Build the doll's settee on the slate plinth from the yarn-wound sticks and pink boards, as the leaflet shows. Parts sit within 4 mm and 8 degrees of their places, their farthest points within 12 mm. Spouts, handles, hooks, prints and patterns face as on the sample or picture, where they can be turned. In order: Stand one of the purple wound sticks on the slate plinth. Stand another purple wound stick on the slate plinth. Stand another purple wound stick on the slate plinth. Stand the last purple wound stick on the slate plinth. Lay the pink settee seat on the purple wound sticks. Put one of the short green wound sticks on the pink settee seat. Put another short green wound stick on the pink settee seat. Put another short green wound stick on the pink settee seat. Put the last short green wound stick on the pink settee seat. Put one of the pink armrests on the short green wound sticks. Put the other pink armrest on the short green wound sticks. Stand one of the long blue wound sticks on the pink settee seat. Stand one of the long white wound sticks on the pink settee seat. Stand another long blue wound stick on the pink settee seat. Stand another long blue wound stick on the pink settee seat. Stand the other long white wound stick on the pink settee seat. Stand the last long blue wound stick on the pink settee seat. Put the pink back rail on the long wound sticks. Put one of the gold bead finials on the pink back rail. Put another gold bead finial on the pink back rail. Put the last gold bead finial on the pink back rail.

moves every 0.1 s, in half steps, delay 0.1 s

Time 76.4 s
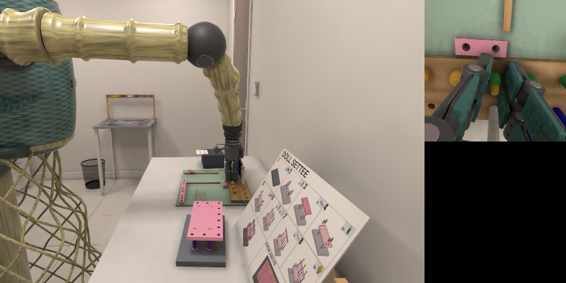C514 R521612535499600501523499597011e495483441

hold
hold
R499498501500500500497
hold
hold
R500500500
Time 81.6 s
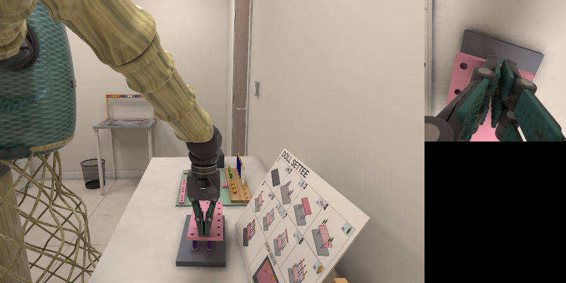C514 R495597412500600500400500503004e450463330

R500502500
R500502500
R499504501
hold
R499506501
hold
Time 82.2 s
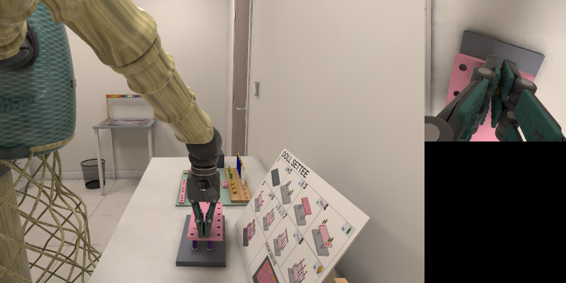C514 R495598412500600500400500503004e451463330

hold
R499502501500500500514
R499500501
hold
hold
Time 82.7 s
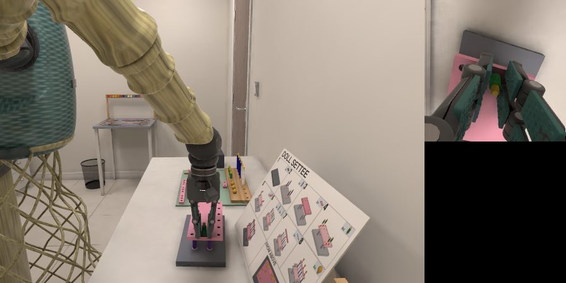C514 R495598412500600500400500503020e451463330

hold
R501482501e490498491
R502466504e485496489
R502456513e490484493
R504454528e503482506
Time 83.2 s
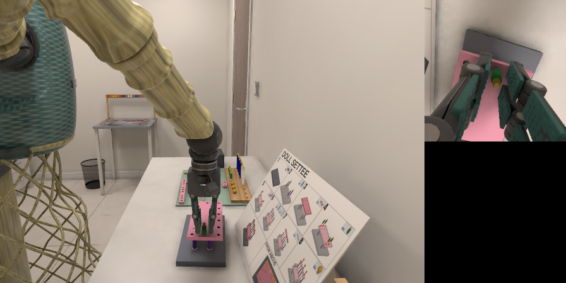C514 R496593412500600500400500503020e449463329

R511464556499502501500e534478534
R515478581499504501500e561476561
R521490597500504500500e573476577
R522496601500506500500e575484584
R521498602e572490587
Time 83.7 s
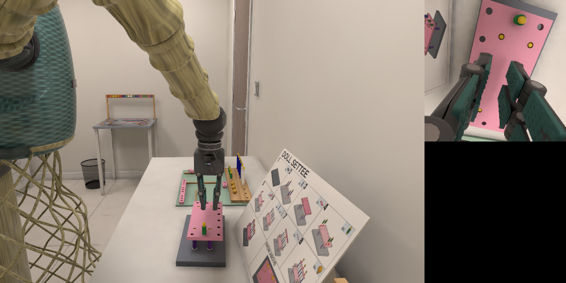C514 R499587431499600500400499505020e459457340

R521498602500504500500e567494587
R521498602501504499500e560496586
R521498602501504499500e554498584
R521496602503506500500e550500588
R521498602e545500587
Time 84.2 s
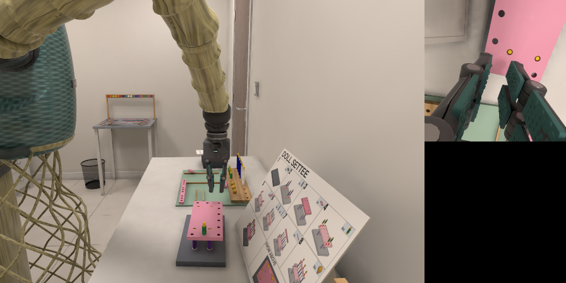C514 R504586459499600500400499510020e477455364

R522498601500504500500e543504590
R521498602500504500500e539508589
R521498602501504499500e534508590
R519498601501504499500e530510586
R519498601501504499500e526510585
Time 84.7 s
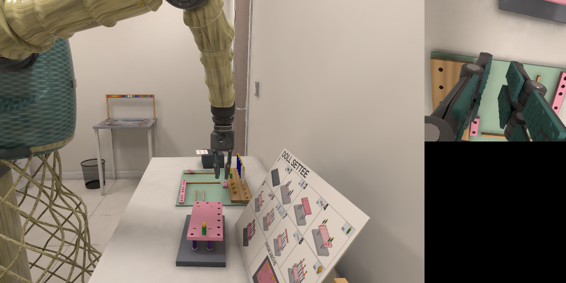C514 R510586486499600500401499514020e488456389

R522500601501504499500e523514588
R522498601500506500500e520514588
R521498602e517518588
R521498602501504499500e513518587
R521500599501504499500e509516586
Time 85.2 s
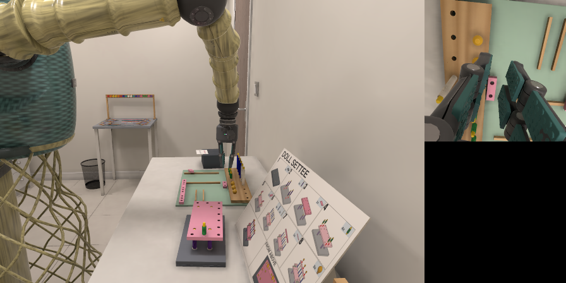C514 R515586514498600500402498518020e493460414

R522496601501504499500e506518586
R519498601501504499500e503522586
R518502594501504499500e500522581
R518508581501504499500e498524574
R513514555e498524552
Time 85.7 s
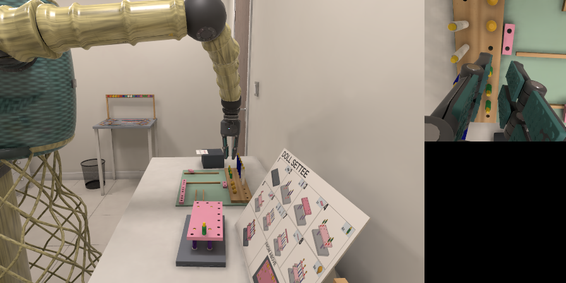C514 R520586540498600500402498522020e494466437

R506518529501502499500e499518528
R502512510e501514511
R500504500
hold
hold
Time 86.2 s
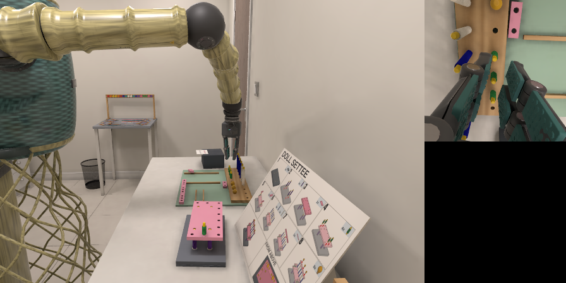C514 R521589546499600501403499523020e494470445

R500512500
R501528499
R500550497
R501564499e501544511
R499570499e501550514
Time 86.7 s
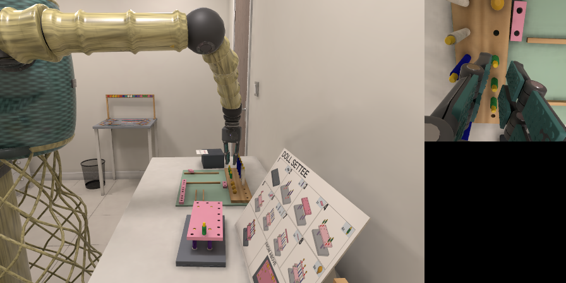C514 R521596546499600501403499523020e494473446

R500564500e499542516
R500546500
R497534500
R501518501
R499516499
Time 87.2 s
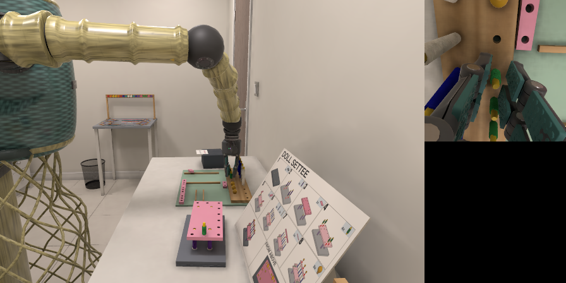C514 R521610546499600501403499523020e494483450

R500508500
Re500506497
hold
R499500499500500500486
hold
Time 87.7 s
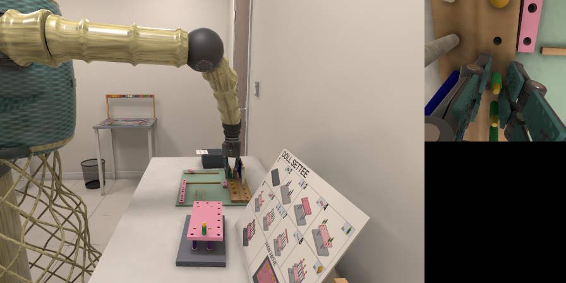C514 R521611545499600501403499523020e494485450

hold
hold
hold
R500498500500500500497
hold
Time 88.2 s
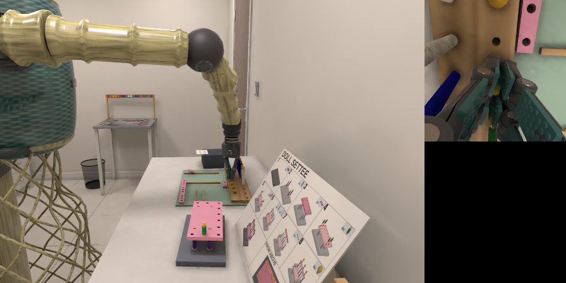C514 R521612545499600501403499523005e494485450

hold
R499500501
R499498501
R500484500
R500468497
R495458482e506468476
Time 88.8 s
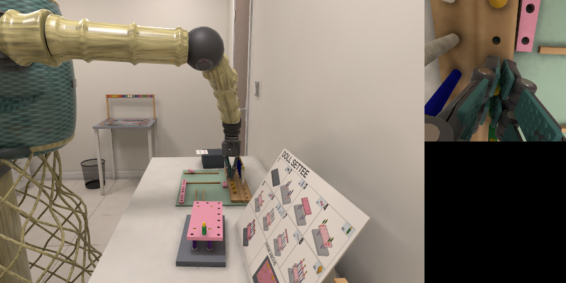C514 R521609545499600501403499523004e494484450

R490458464500498500500
R483468436500496500500e507462436
R477476412499496501500e504458418
R472484399499496501500e503464411
R471486398499496501500e498464409
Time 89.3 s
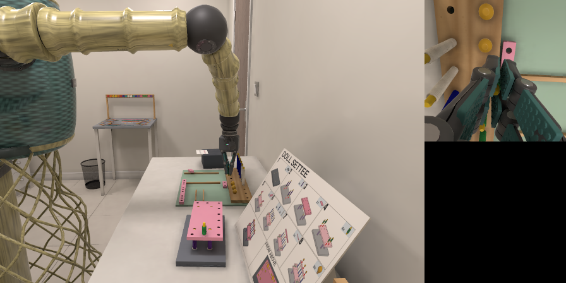C514 R517601530499600501402499521004e495474436

R471486398499496501500e494464408
R472488397499496501500e491470408
R472486397499496501500e487468407
R471488395499496501500e484474410
R471488398500494500500e480476409
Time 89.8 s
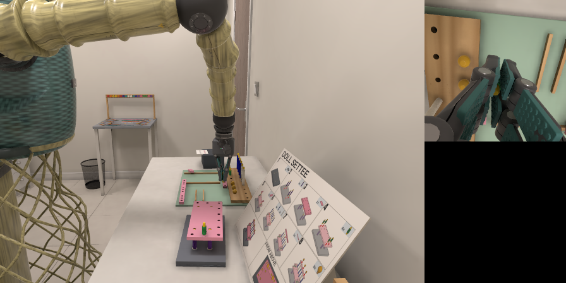C514 R510597502499600501401499517004e494465411

R471486398e476476411
R471486398499496501500e471478409
R471488398499496501500e467482405
R474486398499494501500e463482407
R472486397e459484409
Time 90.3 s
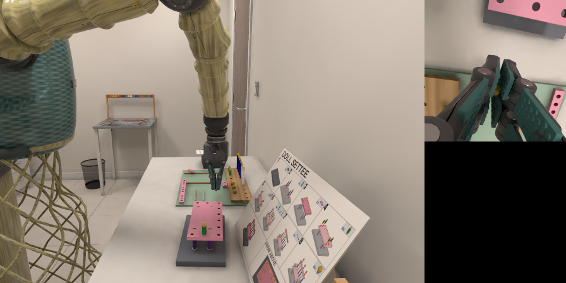C514 R503594474500600501401500513004e487458386

R472486399499496501500e454486410
R472486399499494501500e449488408
R471488398e443492405
R471486398497496500500e437494405
R472486399499496499500e429498403
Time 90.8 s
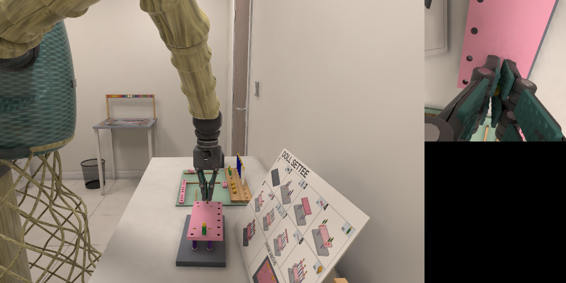C514 R496590446499600501400499508004e474455359

R472488399500496500500e423502406
R472490399499496501500e417506407
R472492402497496500500e415514412
R477506415497496500500e427520429
R484520434499496501500
